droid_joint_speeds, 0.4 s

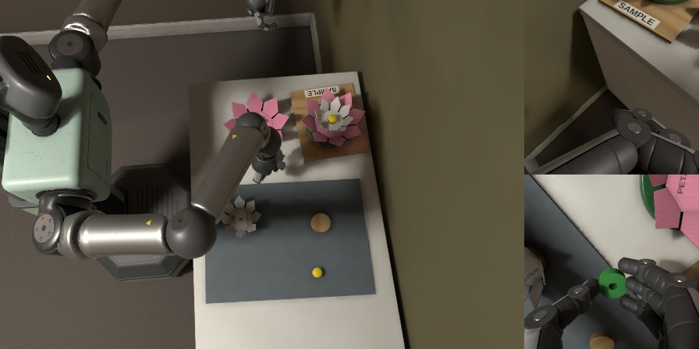R joints 116 14 -113 89 -72 25 110, 560 -48 112, 1 3 -100, 58 81 3, 25, tips 0 -21 145, 23 16 146, 0 22 147, -23 15 145. L joints 82 74 -75 80 -62 18 140, 639 463 109, 50 -41 -77, -73 -67 -13, 0, tips 0 8 133, 23 39 43, 0 15 56, -23 40 39. Torso joints 598. Base. Camera 518 -446 1291, 2 31 -95, 100 -9 0

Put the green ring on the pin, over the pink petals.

[-0.04, -0.61, 0.05, -0.46, 0.02, 0.16, -0.09, 0.92, 0.000, 0.000, 0.000, 0.000, 0.000, 0.000, 0.000, 0.000, 0.000, 0.000, 0.000, 0.000, 0.00, 0.00, 0.00, 0.00, 0.00, 0.00, 0.00, 1.00, 0.000, 0.000, 0.000, 0.000, 0.000, 0.000, 0.000, 0.000, 0.000, 0.000, 0.000, 0.000, 0.001, 0.000, 0.000, 0.000]
